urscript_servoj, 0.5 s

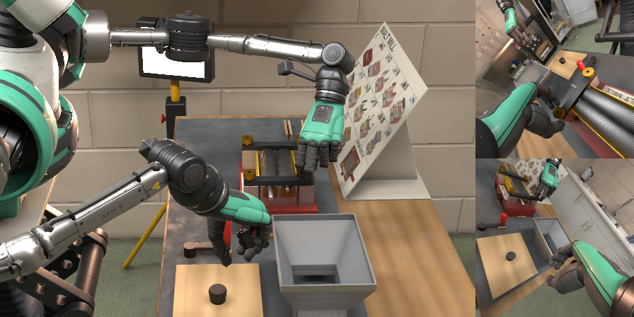R joints -24 82 41 132 88 -63 3, 415 -270 202, 0 0 -100, 82 57 0, 18, tips 15 31 124, 23 63 125, 6 64 125, -10 40 66, -21 39 60. L joints 91 23 -78 57 115 -86 -81, 572 66 147, 0 0 -100, 39 92 0, 29, tips 17 -24 124, 24 -68 125, 6 -69 125, -10 -41 60, -22 -40 54. Torso joints 214. Base. Camera 385 -1152 858, 3 87 -49, 100 -4 0
servoj([-0.4222, 1.4289, 0.7225, 2.3058, 1.5444, -1.1061, 0.0517]) # right
rq_move(208) # right
set_thumb([0.015, 0.031, 0.124]) # right
set_index([0.023, 0.063, 0.125]) # right
set_middle([0.006, 0.064, 0.125]) # right
set_ring([-0.010, 0.040, 0.066]) # right
set_little([-0.021, 0.039, 0.060]) # right
servoj([1.5819, 0.4022, -1.3667, 0.9881, 2.0114, -1.5052, -1.4164]) # left
rq_move(177) # left
set_thumb([0.017, -0.024, 0.124]) # left
set_index([0.024, -0.068, 0.125]) # left
set_middle([0.006, -0.069, 0.125]) # left
set_ring([-0.010, -0.041, 0.060]) # left
set_little([-0.022, -0.040, 0.054]) # left
set_torso([0.214])
set_base([0.000, 0.000, 0.0000])

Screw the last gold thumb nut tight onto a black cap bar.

servoj([-0.4193, 1.4301, 0.7258, 2.3063, 1.5469, -1.1099, 0.0531]) # right
rq_move(206) # right
set_little([-0.022, 0.039, 0.060]) # right
servoj([1.6580, 0.7390, -1.5450, 1.6243, 1.5595, -0.9034, -0.0599]) # left
rq_move(173) # left
set_thumb([0.015, -0.024, 0.124]) # left
set_index([0.024, -0.069, 0.126]) # left
set_middle([0.007, -0.070, 0.125]) # left
set_ring([-0.010, -0.041, 0.065]) # left
set_little([-0.021, -0.039, 0.059]) # left
set_torso([0.213])
